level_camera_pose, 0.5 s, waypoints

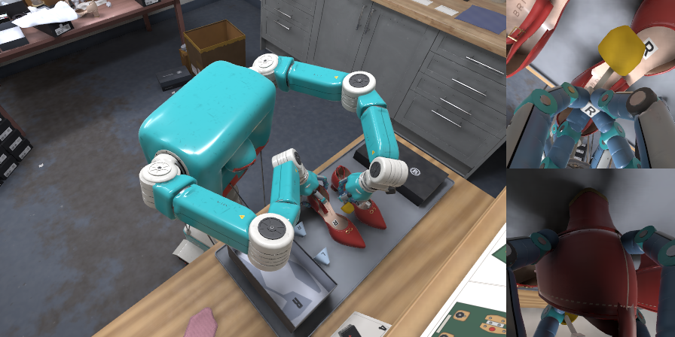R 217 848 520, 55 83 -1, 69 -45 57, 64, tips 0 -41 123, 38 0 123, 0 37 123, -29 0 122. L 289 790 488, -22 94 26, 60 34 -72, 5, tips 0 9 122, 10 0 123, 0 -9 123, -10 0 123. Base. Camera 925, 0 80 60, 100 0 0
R554712380555583499569455557064t500500500i500500500m500500500r500500500 L572697372478594526560534428005t500500500i500500500m500500500r500500500 B500500500

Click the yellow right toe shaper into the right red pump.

R554712380555583500569454557050t500521495i470500489m499470488r528500487 L566699367477593528560536429000t500483488i474500481m500527480r527500480
